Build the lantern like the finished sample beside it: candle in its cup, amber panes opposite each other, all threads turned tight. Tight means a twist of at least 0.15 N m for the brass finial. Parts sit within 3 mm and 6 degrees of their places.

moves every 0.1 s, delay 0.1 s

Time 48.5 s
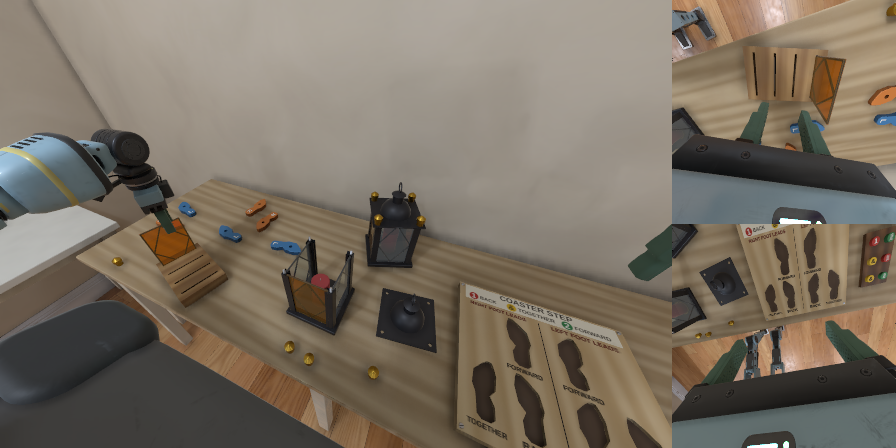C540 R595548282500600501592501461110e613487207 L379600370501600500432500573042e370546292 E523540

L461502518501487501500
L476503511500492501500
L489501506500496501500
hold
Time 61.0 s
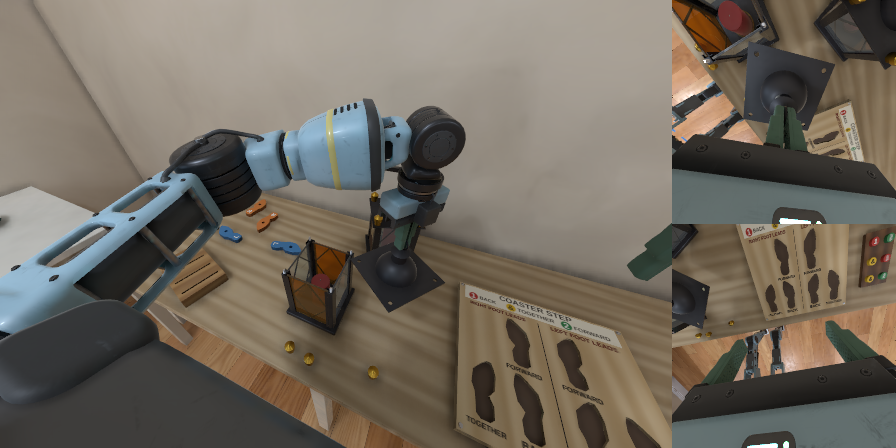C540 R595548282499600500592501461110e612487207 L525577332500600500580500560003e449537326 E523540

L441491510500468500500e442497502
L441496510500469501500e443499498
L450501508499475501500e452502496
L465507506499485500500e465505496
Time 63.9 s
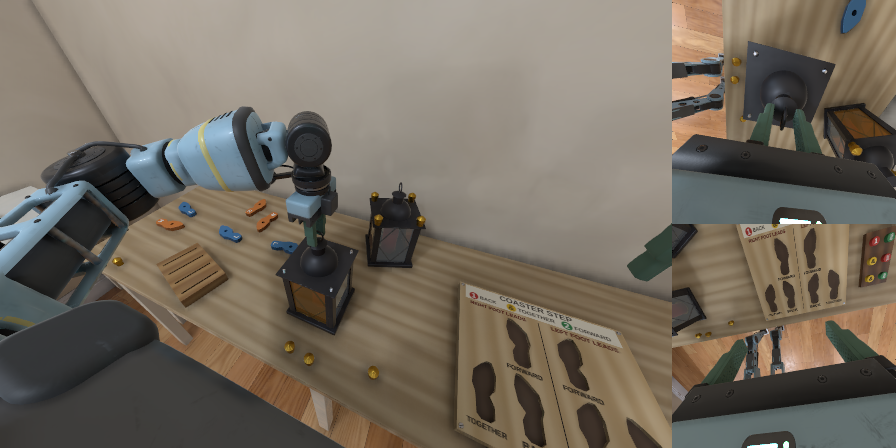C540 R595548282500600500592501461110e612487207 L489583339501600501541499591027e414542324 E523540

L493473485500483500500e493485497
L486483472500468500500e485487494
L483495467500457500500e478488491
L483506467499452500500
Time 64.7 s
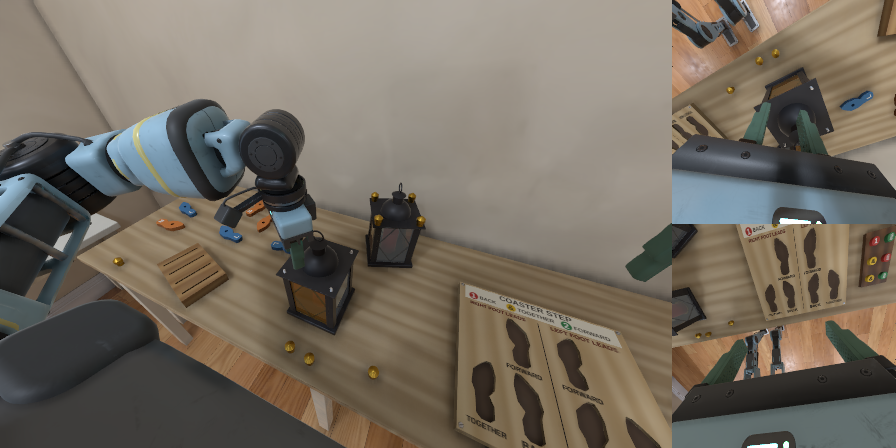C540 R595548282500600501592501461110e612487207 L478585318500600501432500573037e401539319 E523540

L491534483500447500500e491512496
L492534483500447500500e491513496
L491535482500448500500e493514496
L491536483500449500500e493516496
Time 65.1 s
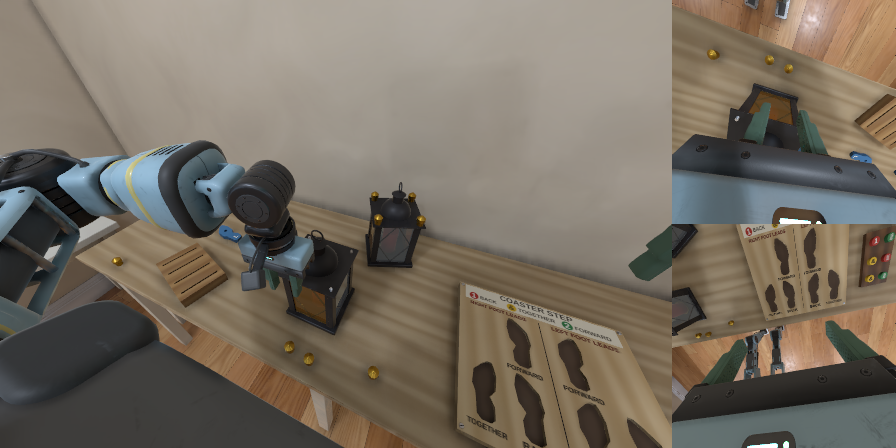C540 R595548282500600501592501461110e612487207 L475598311500600500401500513037e397544317 E523540

L492543486500460500500e494520496
L494549490500474500500
L497555494500487500500
L499556498
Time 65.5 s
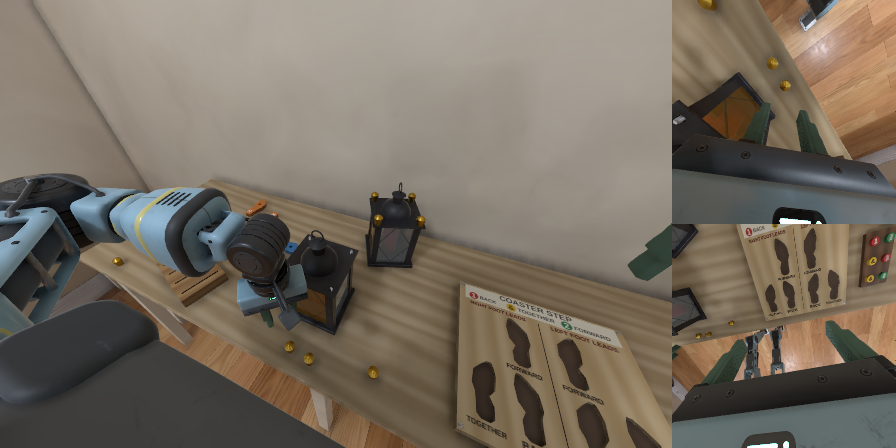C540 R595548282500600501592501461110e613487207 L472621306500600500408500462037e396555316 E523540

L500546500
L499532500e504512500
L500517499
L500505500
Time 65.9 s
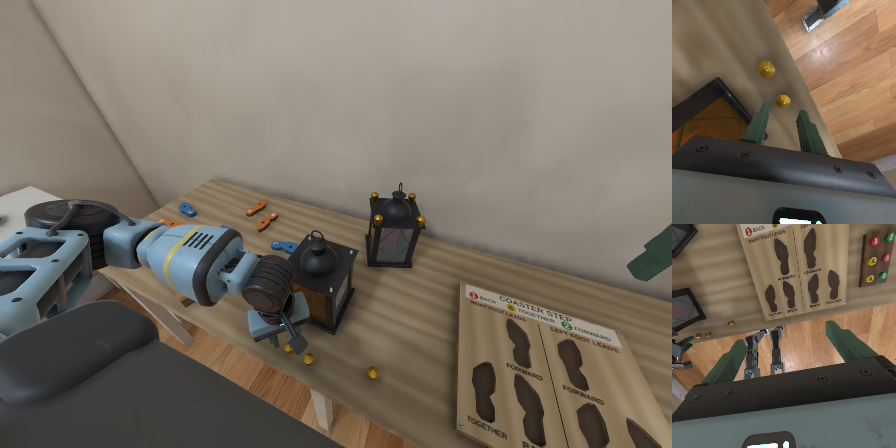C540 R595548282500600500592500461110e612487207 L472636306500600500408500462037e398561316 E523540

hold
hold
L500507501
L500515502
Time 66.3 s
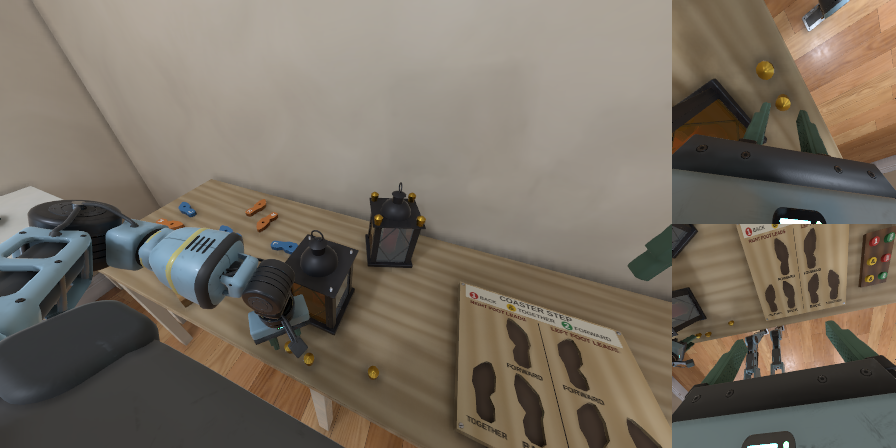C540 R595548282500600501592501461110e612487207 L472636306501600500408501462037e398561315 E523540

L500518502
L500517501
L500517500
L500514499
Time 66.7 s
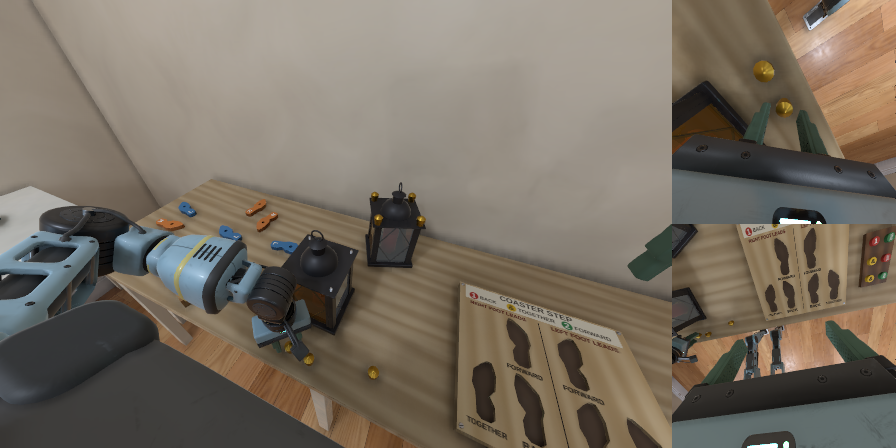C540 R595548282500600501592501461110e612487207 L472644307500600500408500462037e399565315 E523540

L500508500
hold
hold
L500500500
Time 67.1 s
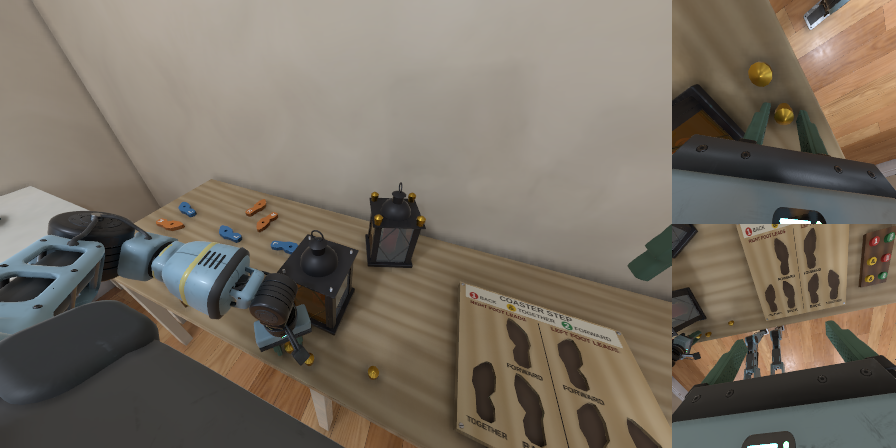C540 R595548282500600501592501461110e612487207 L472646307500600500408500462037e399566315 E523540

L500500500500500501462
hold
L500500500500500500500
hold
L500498500
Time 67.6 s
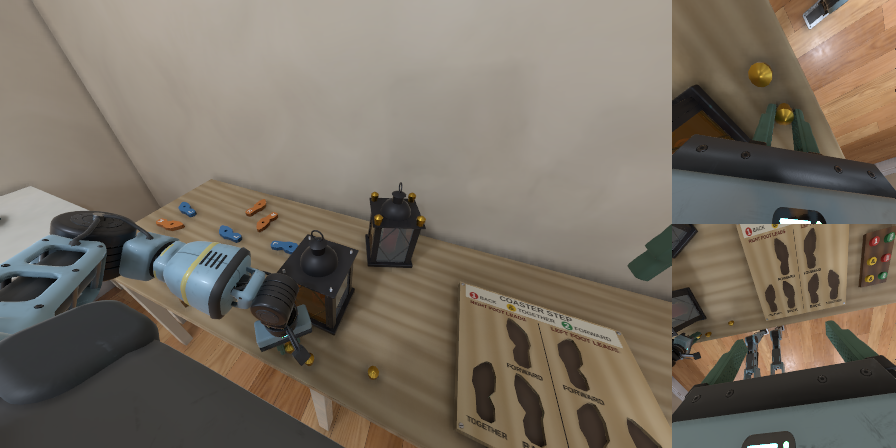C540 R595548282500600501592501461110e612487207 L472646307500600500408500462023e400566315 E523540

L500486500
L501471500
L501455500e494477502
L500444500e494471502
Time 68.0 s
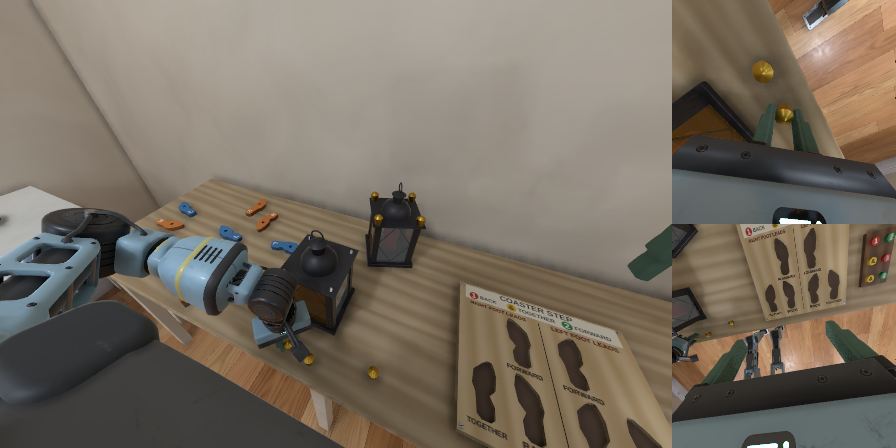C540 R595548282500600501592501461110e612487207 L472638306500600500408500462023e398561315 E523540

L501438501e494469502
L499439504499498500500
L493447518499487500500
L486455533500476500500
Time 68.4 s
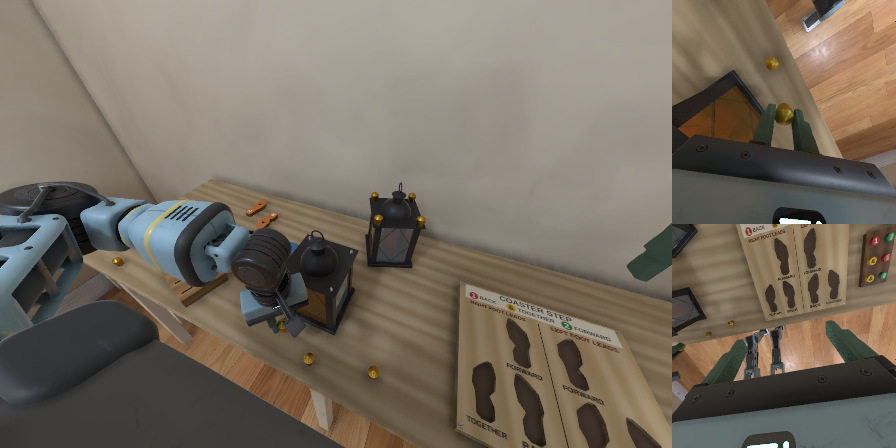C540 R595548282500600501592501461110e612487207 L471610310500600500411500455023e394549315 E523540

L480463544500468501500
L480469550500463501500
L488474554500462500500e497489498
L500478556501462500500e512489508
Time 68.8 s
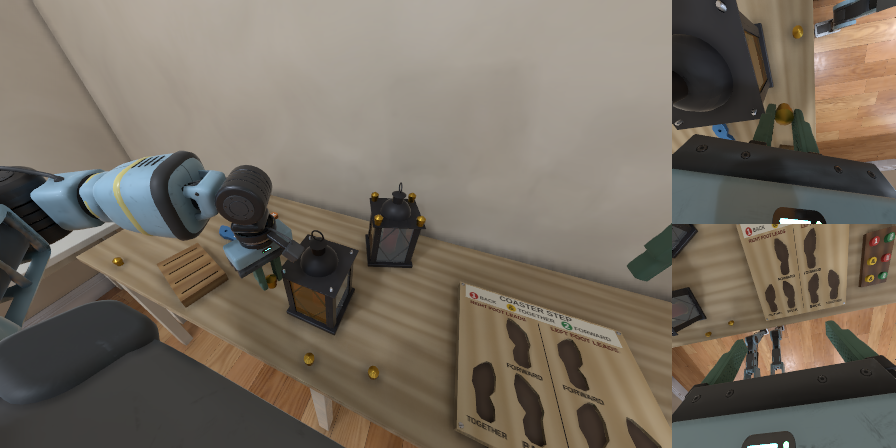C540 R595548282500600501592501461110e613487207 L464597327500600499439500420023e389544311 E523540

L516484555501462501500e528492518
L529491551501463501500e540495523
L534496545501467501500e543497522
L532501537501473501500e541498518
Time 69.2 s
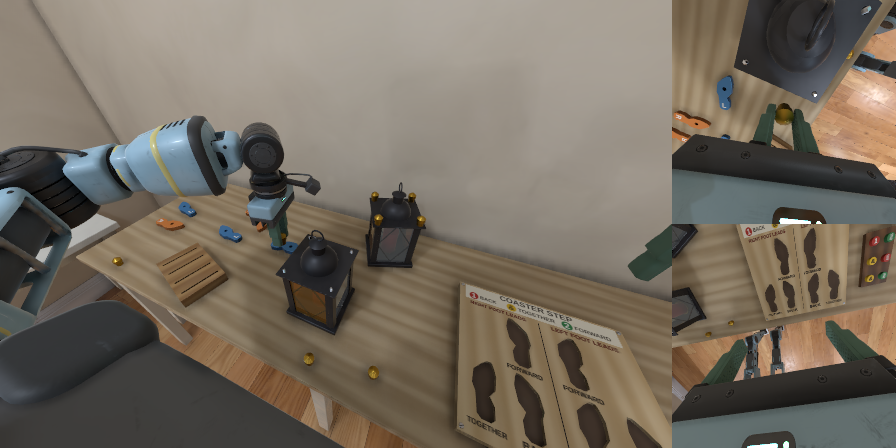C540 R595548282500600501592500461110e612487207 L471591350500600499490499400023e403541320 E523540

L524510525501484500500
L514516513
L506514505501500500500
hold
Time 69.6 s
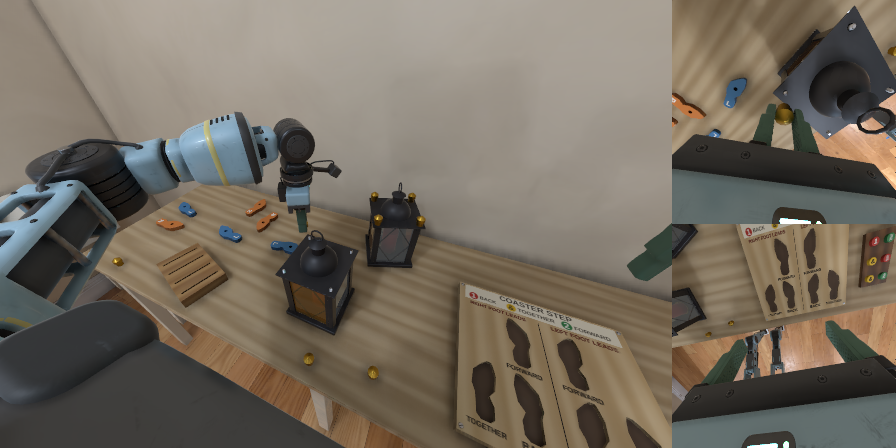C540 R595548282500600500592500461110e612487207 L480595359500600500510500401023e412543323 E523540

L501501500
hold
hold
hold
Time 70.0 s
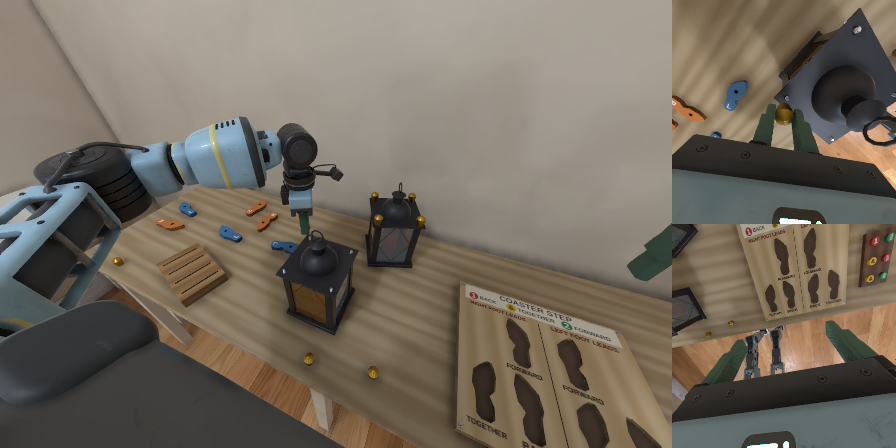C540 R595548282500600501592501461110e612487207 L480596359500600500510500400023e412543323 E523540

L504505499
L508510498
L507509498
hold
L500503500
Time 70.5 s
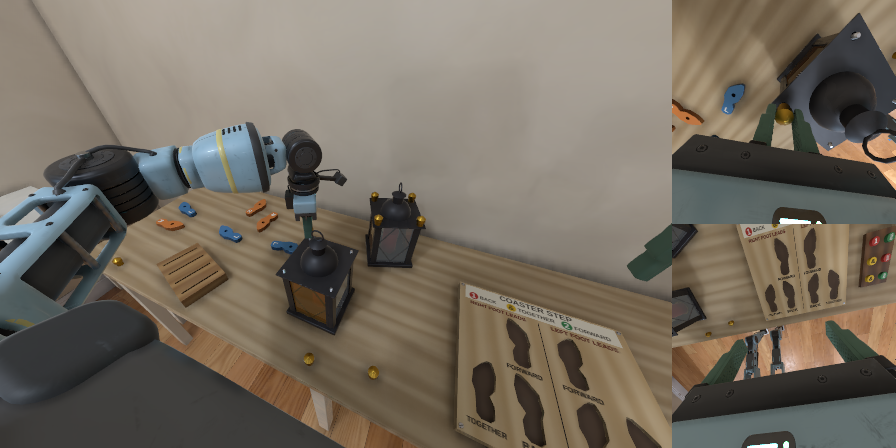C540 R595548282500600501592501461110e612487207 L483599359500600500510500400023e414544324 E523540

L499505500
L499507500
L500506500
L500504500
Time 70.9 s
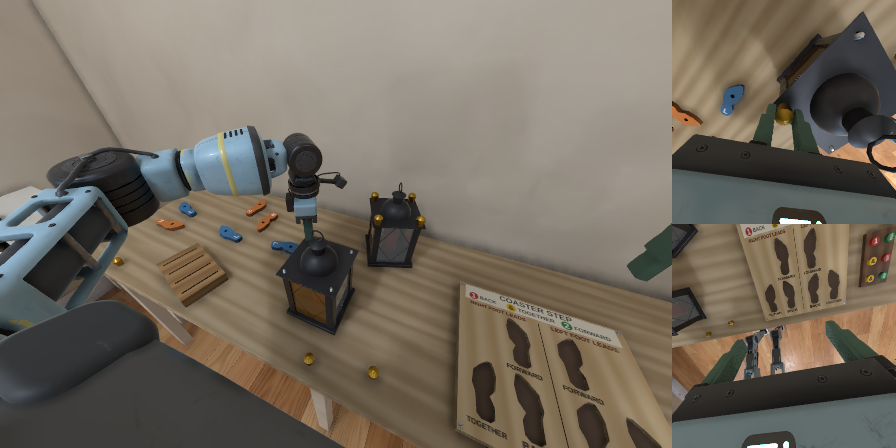C540 R595548282500600501592501461110e612487207 L483601359500600500510500400023e414545324 E523540

hold
hold
hold
L500503500500525500500
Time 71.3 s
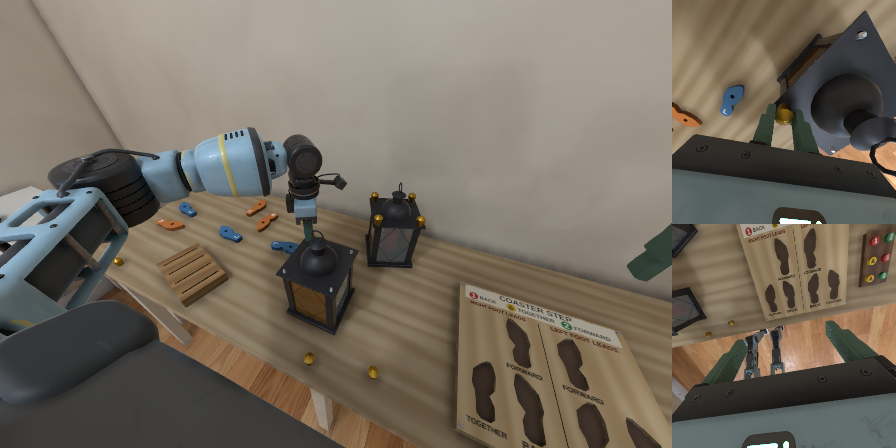C540 R595548282500600501592501461110e612487207 L483601359500600500510500400023e414545324 E523540

L500503500500549500500e500499500
L500502500500559500500
L500502500500561500500
L500502500499561500500e500500500
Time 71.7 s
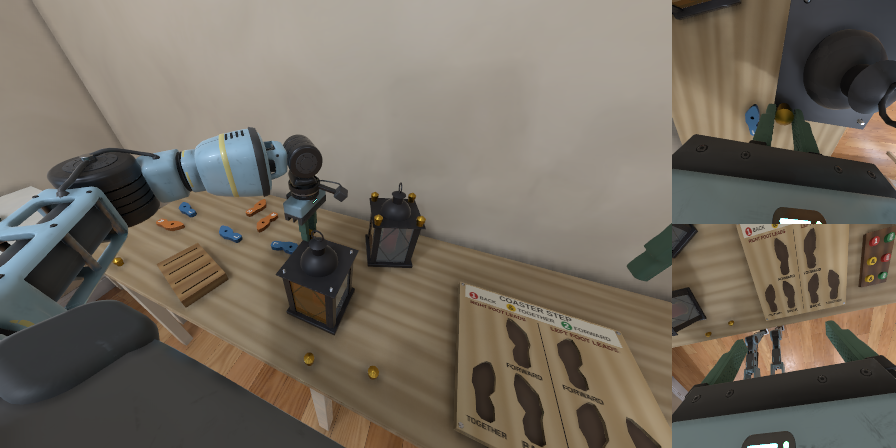C540 R595548282500600501592501461110e612487207 L483601359500600501436500423023e414545324 E523540

L500502500499561500500
L500502500499560500500
L500502500499560500500e500500500
L500502500499561500500
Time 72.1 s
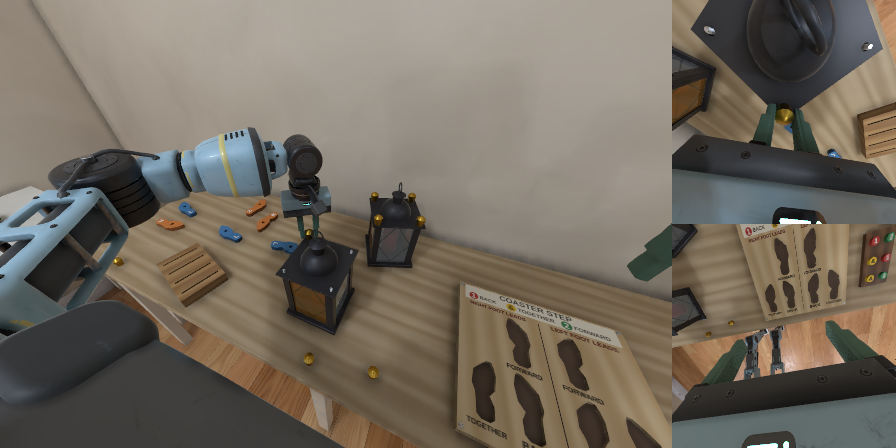C540 R595548282500600501592501461110e612487207 L483601359500600501401500511023e414545324 E523540

L500502500499561500500
L500502500499561500500e501500500
L500502500499561500500
L500501500499561500500
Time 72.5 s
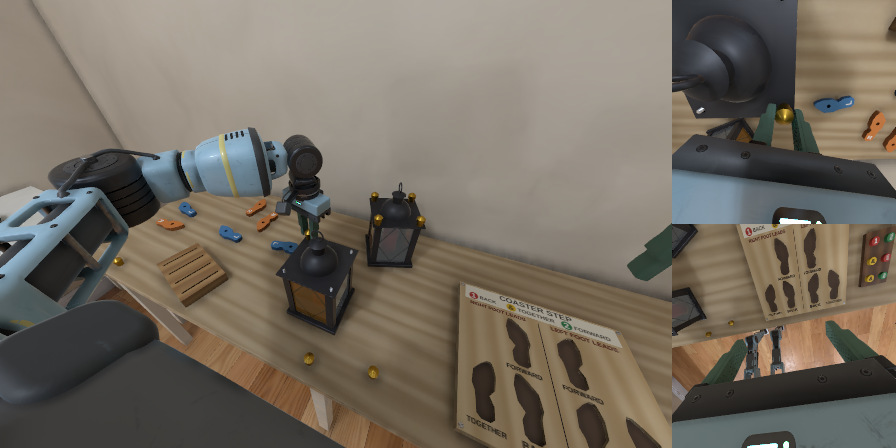C540 R595548282500600501592501461110e612487208 L483601359500600501447500585023e414546324 E523540

L500501500499560500500e502500501
L501501500499560500500
L501501500499560500500
L500501500499560500500e500499500
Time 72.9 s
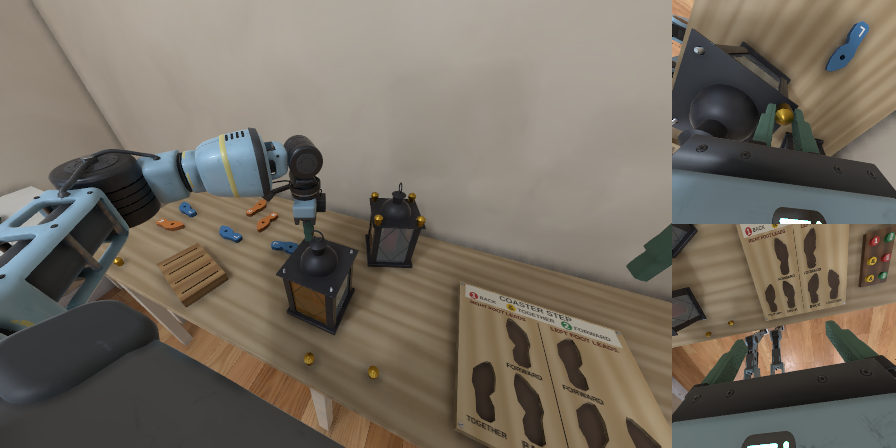C540 R595548282500600501592501461110e613487208 L483601359500600501521499598023e414546324 E523540

L500501500499560500500
L500501500499560500500
L500501500499560500500e500500500
L501501500499560500500
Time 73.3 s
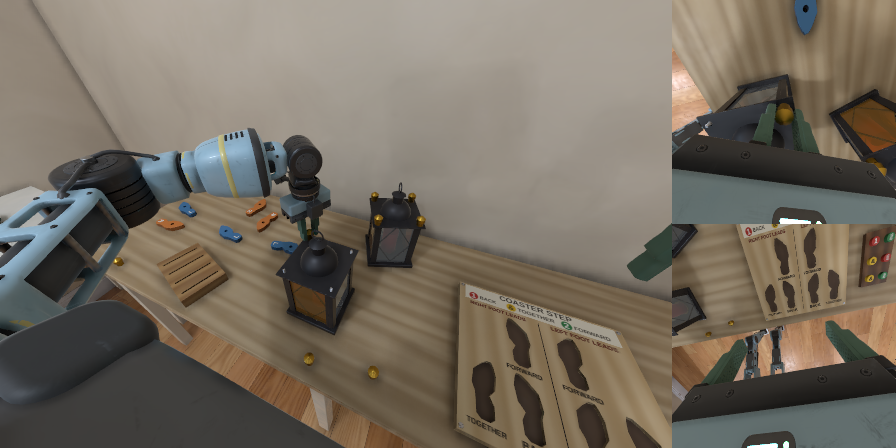C540 R595548282500600501592501461110e612487207 L483601359501600500594499535023e414545324 E523540

L500501500499560500500
L500500500499560500500e501499500
L500500500500560500500
L500500500500560500500
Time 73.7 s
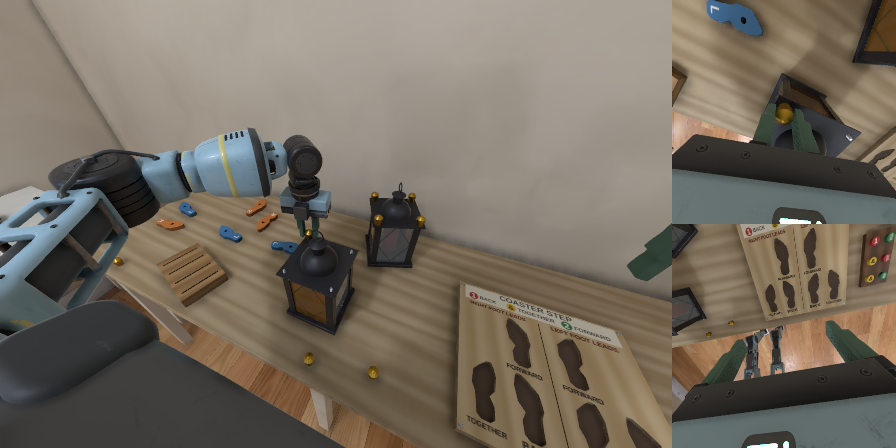C540 R595548282500600501592501461110e612487207 L483601359500600500586500449023e414546324 E523540

L500500500500556500500
L501500500500536500500e502498501
hold
L501500500500502500500
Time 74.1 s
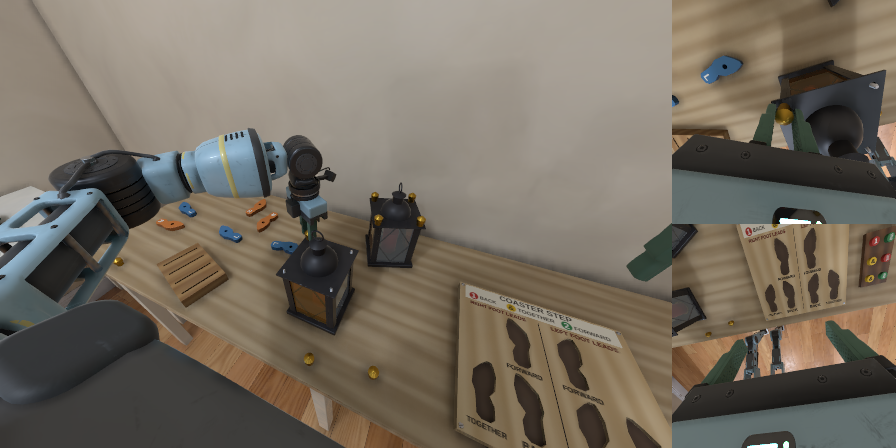C540 R595548282500600500592500461110e613487207 L483601359500600500557500418023e414545324 E523540

hold
hold
L500500500500500500512
hold
hold
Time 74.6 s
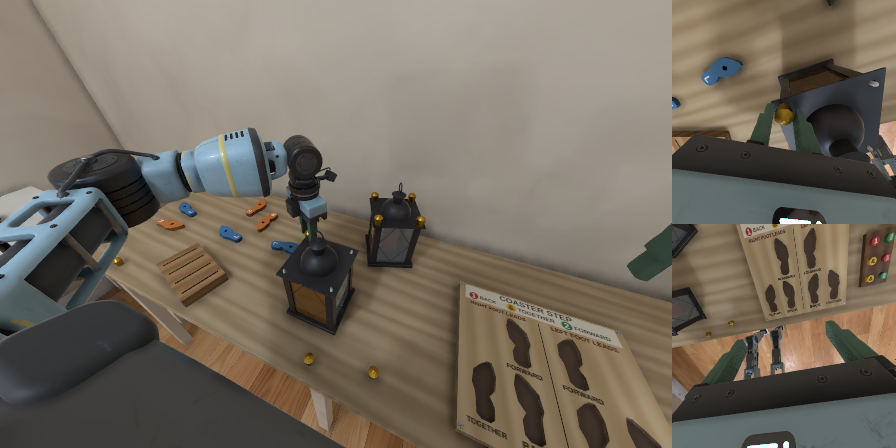C540 R595548282500600501592501461110e612487207 L483601359500600500557500418035e414545324 E523540

hold
L500500500500487500500
L501500500500465500500
L501500500500448500500
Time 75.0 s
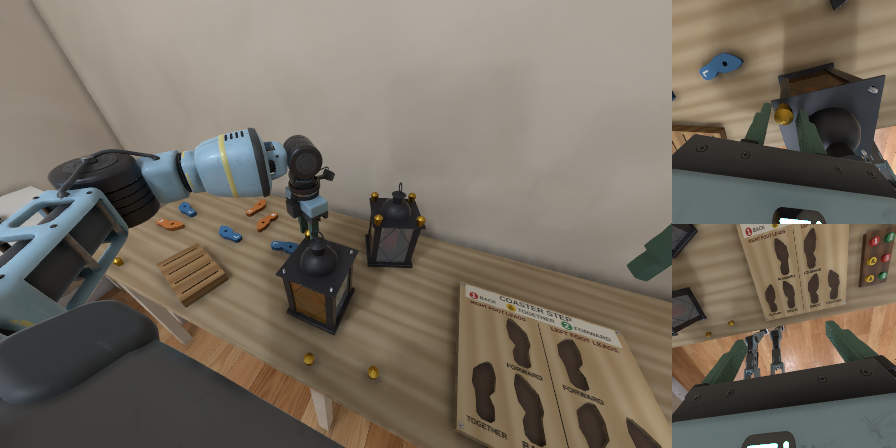C540 R595548282500600501592501461110e612487207 L483601359500600500581500441035e414546324 E523540

L500500500500442500500e502498501
L499501501500440501500
L500500501501440501500
L500500500501440500500e500499500
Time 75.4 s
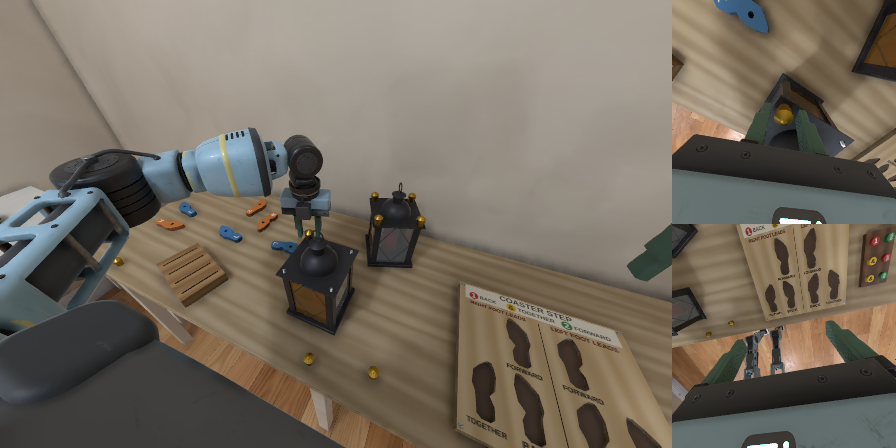C540 R595548282500600501592501461110e612487207 L483601359500600500599500515035e414546324 E523540

L500500500500441500500
L499500500500442500500
L500501500500442500500e500499500
L500500500501443500500
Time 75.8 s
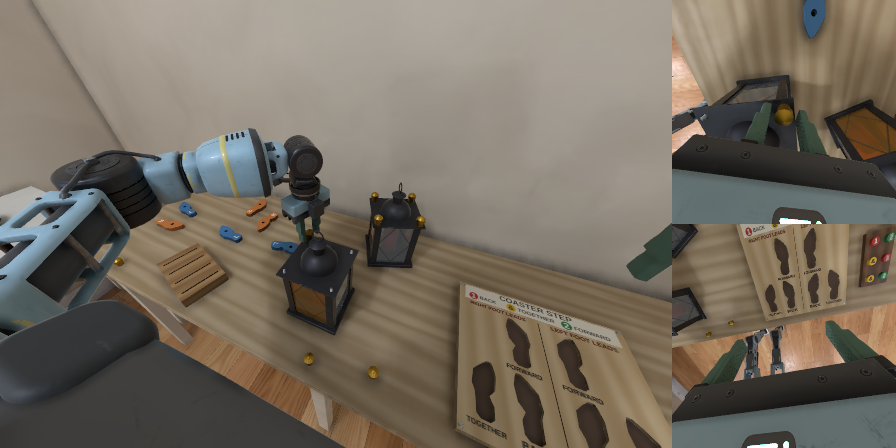C540 R595548282500600501592501461110e613487207 L483601359500600500543500590035e414546324 E523540

L500499500500443501500
L500500500500443501500
L500500500500443500500e500498500
L500501500501442500500
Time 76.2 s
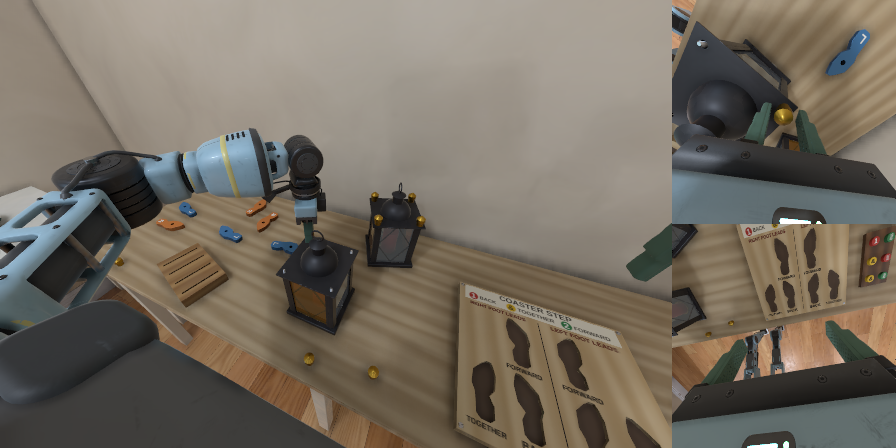C540 R595549282500600501592501461110e612487207 L483601359500600500472500596035e414546324 E523540

L500500500501442500500
L500500499500443500500e499499500
L500500500500443500500
L500500500500443500500
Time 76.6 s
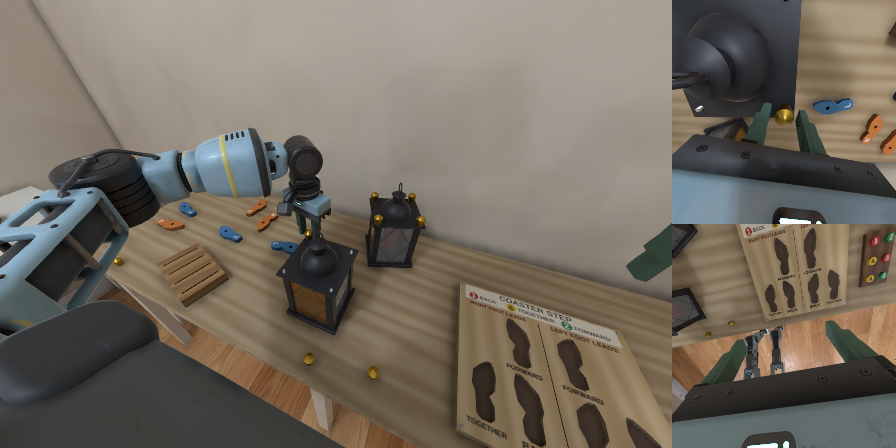C540 R595548282500600500592500461110e612487207 L483601359500600500409500542035e414545324 E523540

L500499500500442500500e500499500
L500500500500442500500
L500500500501442501500
L500501500500443501500e501499500
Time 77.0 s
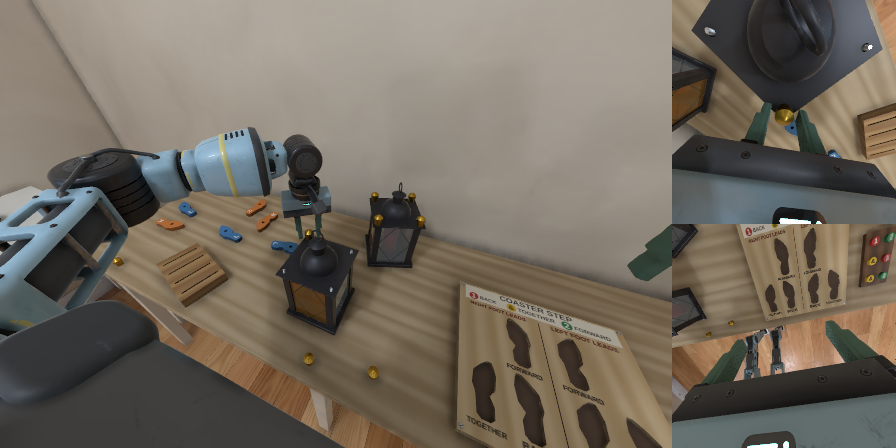C540 R595548282500600501592501461110e612487207 L483601359500600500409500458035e414546324 E523540

L500500500500443500500
L500499500501442500500
L500500500501443500500e499499500
L500500500500443500500
